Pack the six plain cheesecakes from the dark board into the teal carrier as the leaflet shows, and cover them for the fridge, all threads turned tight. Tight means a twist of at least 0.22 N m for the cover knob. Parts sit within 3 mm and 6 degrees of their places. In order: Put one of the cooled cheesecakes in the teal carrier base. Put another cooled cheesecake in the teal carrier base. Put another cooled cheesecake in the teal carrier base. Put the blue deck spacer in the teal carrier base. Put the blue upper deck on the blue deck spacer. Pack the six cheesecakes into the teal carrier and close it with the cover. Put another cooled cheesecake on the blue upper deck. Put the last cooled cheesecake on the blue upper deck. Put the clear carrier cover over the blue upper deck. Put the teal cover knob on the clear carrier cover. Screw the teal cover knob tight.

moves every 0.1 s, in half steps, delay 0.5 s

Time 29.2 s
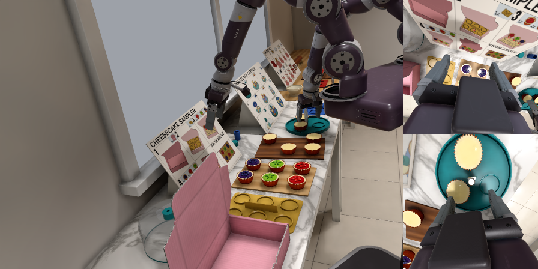C523 R599657612495596528598500518080e624540577 L491610527468594513536500593094e550501504

R517496485500464500500
R517494485498464501500
R517494485498462501500
R515496486500464500500
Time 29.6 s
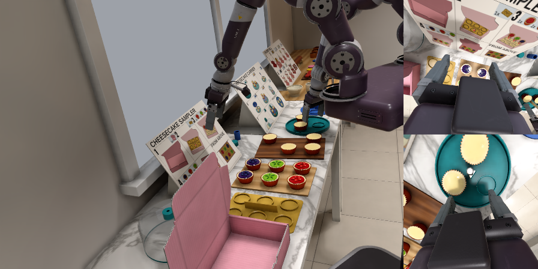C523 R603656609487596526590500544080e631538575 L491610527468594513536500593094e550501504

R514496485500464500500
R513496483500464500500
R511496479500464500500
R511496472498466501500
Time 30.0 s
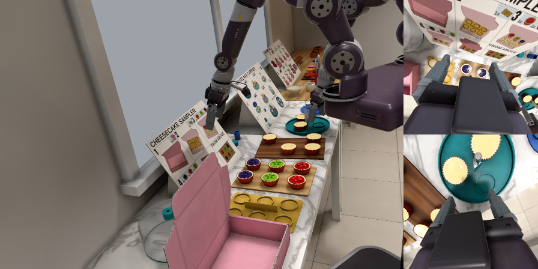C523 R607655606480596521573500568080e637537574 L491610527468594513536500593094e550501504

R510494462498468501500
R495494436501482502500
R474496413
R453498414501508502500
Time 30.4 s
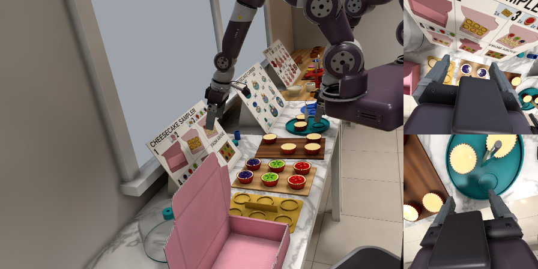C523 R609655603476596515551500586080e642536573 L491610527468594513536500593094e550501504

R442500425498514501500
R449500444498514501500
R461500465498512501500
R478498483
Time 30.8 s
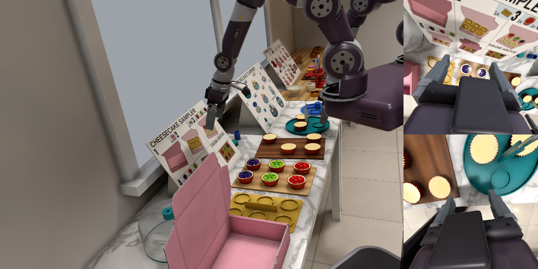C523 R609654591473596510535500594080e644535568 L492610527468594513536500593094e550501504

hold
hold
hold
hold
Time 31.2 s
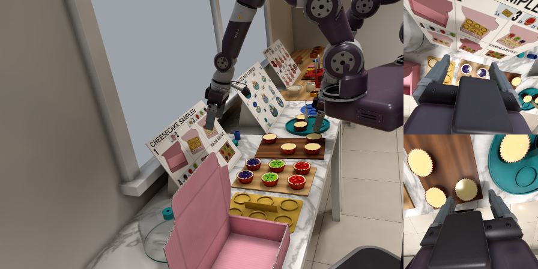C523 R597654577473596513543499590080e639536556 L491610527468594513536500593094e550501504

hold
hold
hold
hold
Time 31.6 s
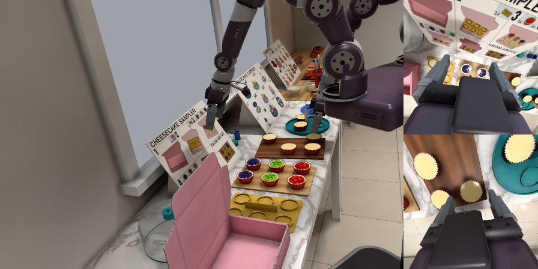C523 R595654576473596513545500590080e637536555 L492610527468594513536500593094e550501504

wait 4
R502498499501502502500
hold
R504500500500500500500
R504500500e483494507
Re470486516
R500502500e450482525
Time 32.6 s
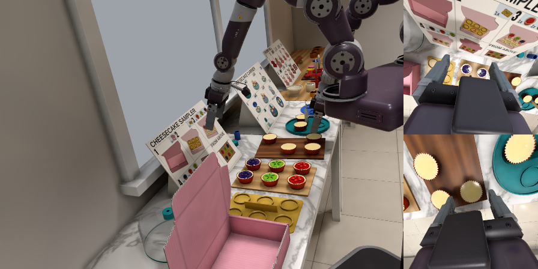C523 R595654576473595513545500589080e637536555 L491610527468594513536500593094e549501504

R497518502e435494532 Le500500500
R491546512
R494558522509502499500
R497554518
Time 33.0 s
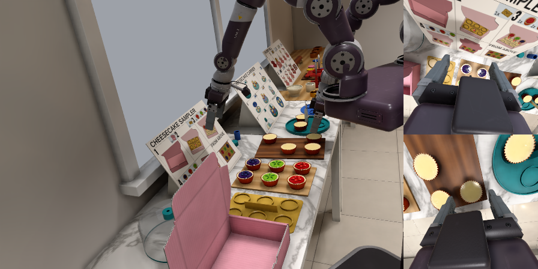C523 R595654576473595513545500589080e637536555 L491610527468594513536500593094e549501504

R500544504
R503530498
R506514499
hold
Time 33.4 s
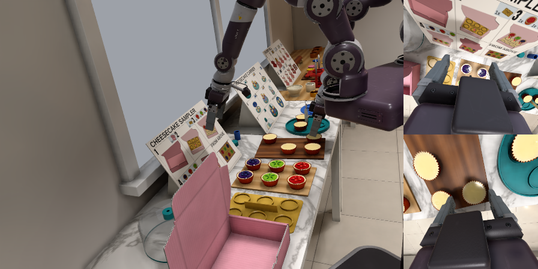C523 R594658575473595511545502589080e630537558 L491609527468594513536500593094e549501504

R500498500
R500500500500500500467
hold
hold
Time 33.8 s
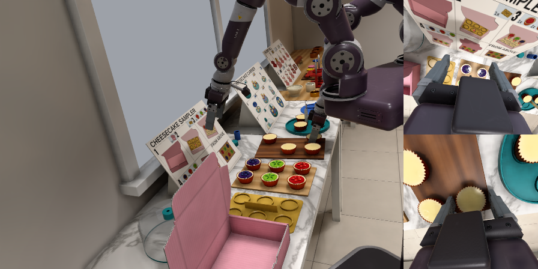C523 R593668577473595513545500589080e625546561 L491609527468594513536500593094e550501504

hold
R503500498500500500497
hold
hold
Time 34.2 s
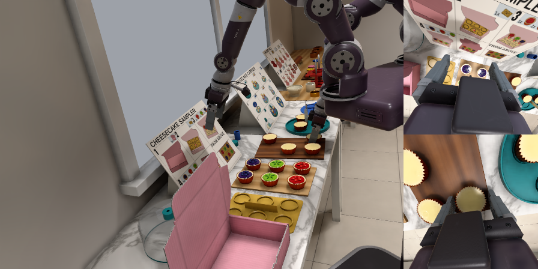C523 R593668577473595513545500589062e625546561 L491610527468594513536500593094e549501504

hold
hold
R504486500
R503466501500500500503
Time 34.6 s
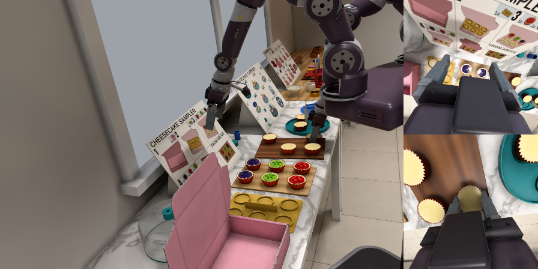C523 R593667577473595514545500589047e625546561 L491610527468594513536500593094e550501504

R502456499
R502456499500500500497
R502468499
R500484500
R500496500500500500509
